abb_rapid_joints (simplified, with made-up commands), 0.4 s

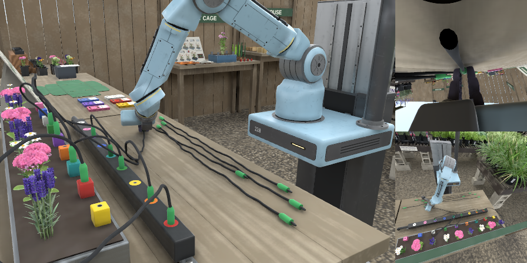R joints -4 56 -25 108 -56 38 -51, 498 -246 14, -20 -66 -72, 96 -29 1, 10. Torso joints 516. Base. Camera 886 799 352, -47 -83 -30, -87 49 0
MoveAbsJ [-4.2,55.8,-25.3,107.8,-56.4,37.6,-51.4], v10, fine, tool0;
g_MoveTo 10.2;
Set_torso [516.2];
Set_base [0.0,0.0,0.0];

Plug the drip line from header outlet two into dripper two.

MoveAbsJ [-4.2,54.0,-25.0,108.3,-56.3,38.6,-52.8], v20, fine, tool0;
g_MoveTo 0.0;
